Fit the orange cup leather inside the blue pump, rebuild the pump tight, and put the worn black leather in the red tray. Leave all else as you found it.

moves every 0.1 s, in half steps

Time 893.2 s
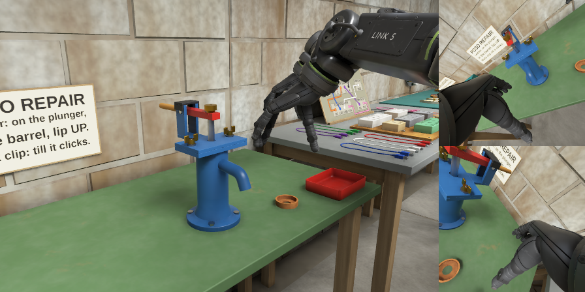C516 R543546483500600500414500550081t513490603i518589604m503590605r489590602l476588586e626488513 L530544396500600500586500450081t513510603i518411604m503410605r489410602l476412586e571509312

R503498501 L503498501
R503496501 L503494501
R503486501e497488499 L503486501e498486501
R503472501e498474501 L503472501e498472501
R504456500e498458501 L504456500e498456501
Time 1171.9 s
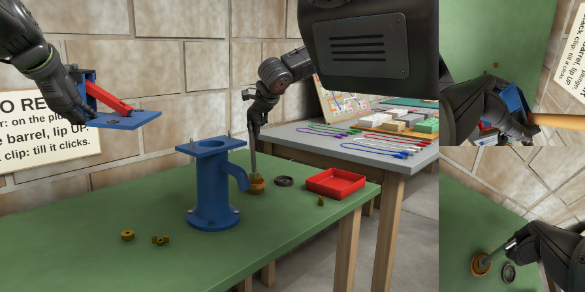C516 R524562486501600500471501596000t512538602i519544605m504543604r492535550l482534546e602490472 L429521415514509599497400509081t513510603i519405602m504406605r491404600l476418589e448477304

Rt502516492i498492496m500492495l500501498
Rt502506498i500496498m501498498r500501498
R504498498500502500500t502504499m501498499r500501498
Rl500500499
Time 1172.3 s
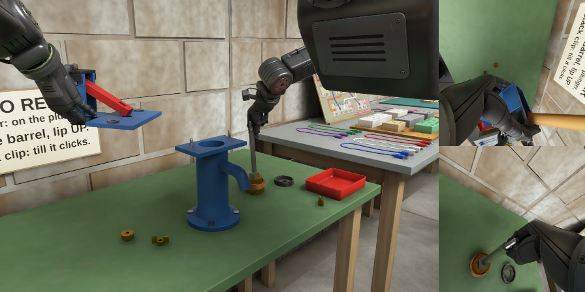C516 R524562486500600500472500596000t513540602i520544605m505543604r492536548l481535544e602490472 L429521415514509599497400509081t513510603i519405602m504406605r491404600l476418589e448477304

hold
Rt501506498
hold
hold
Rm500496498
Ri498494498
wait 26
Rt501505498i499495498m500497498 L506490500501500493500
Rt500496500i500502499m500504500r500500501l501499502 L506488500501500491500
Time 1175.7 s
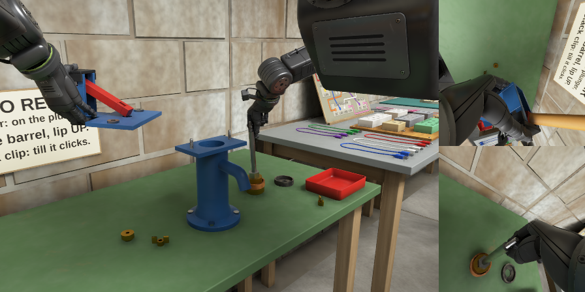C516 R524562486500600500472500596000t513540602i519545605m505543604r492536547l481535543e602490472 L429521415514508599497400509081t513510603i519405602m504406605r491404600l476418589e448477304

Rt500483502i501512500m500514501r500499503l501499503 L508484499502500488500
Rt500478502i502516500m500518501r500498505l500499504 L508484499502500488500
Rt500479502i500513501r500499503l500499503 L508484499502500488500
Rt501484500r500500502 L508484499502500488500
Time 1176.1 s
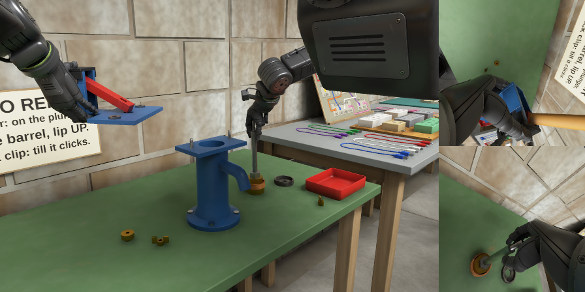C516 R524562486500600500472500596027t512520604i521559605m505560605r492534552l482533547e602490472 L430520415514507599493401508081t513510603i519405602m504406605r491404600l476418589e448477304

Rt500494500r500500502l500500501
Rt500500501i500501500l500500501
Rt500503501r500500502l501500501
Rt500503500r500500502l501500501 L506492498
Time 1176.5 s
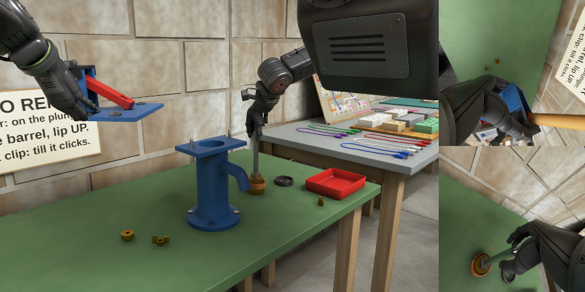C516 R524562486500600500472500596034t513515605i520561605m505562605r492534554l482533548e602490472 L430519415514507599491401508081t513510603i519405602m504406605r491404600l476418589e448477304

Rl500500501
Rl500500501
Rl500500501
hold
R506498500
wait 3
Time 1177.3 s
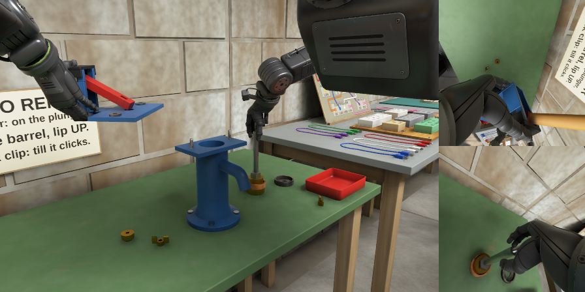C516 R525562486500600500472500596032t513517604i520562605m505562605r492534555l482533550e602490472 L430519415514507599491401508081t513510603i519405602m504406605r491404600l476418589e448477304

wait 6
R507496497t500502500i500497500m500498500
R509494496500494500500t500503500i500498500m500499500
R509494496500460500500t501512498i499494499m500495499r500500499l500500499
R507496497500424500500t500504500i500496500m500496500r500499500l501500500e545476503
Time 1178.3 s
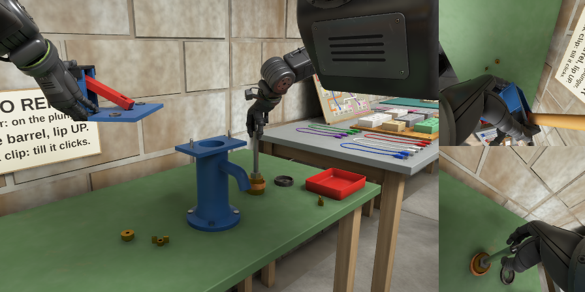C516 R525562486501600500461501592022t513524604i520557605m505559605r492534555l482533549e604490472 L430519415515507599491401508081t513510603i519405602m504406605r491404600l476418589e448477304

R506496498499396503500t500505499i500496499m500497499
R506498498499386503500t501513496i499492498m500493498r500500498l500500498
R506498498499386503500t499500500i500499500m500499500r500500501l500500501e523450503
R505498496499390503500t500507498i500497499m500497499r500500499l500500499
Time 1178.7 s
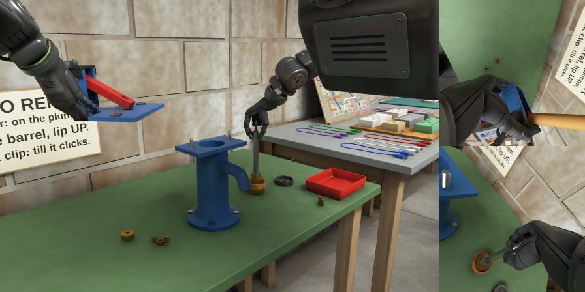C516 R525562485502600499413502549014t513528603i520554605m505554604r492534555l482533549e612484472 L430519415514507599491401508081t513510603i519405602m504406605r491404600l476418589e448477304

R504494500501404502500t499493502i501503501m500503502r500500501l500500501e469430504 L504492498e498498505
R502492506502420504500i500504501r500500501e484474502
R500492506502432504500i500504501l500500501e504526498
R503496501502438504500i500501500
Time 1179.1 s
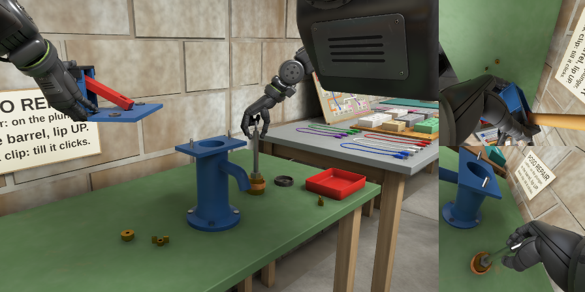C516 R525562486502600500400502504022t513522604i520557605m505556605r492534556l482533550e610478473 L430520415514507599491401508081t513510603i519405602m504406605r491404600l476418589e448478304

R506496498500454504500
hold
hold
R503498497500498500500
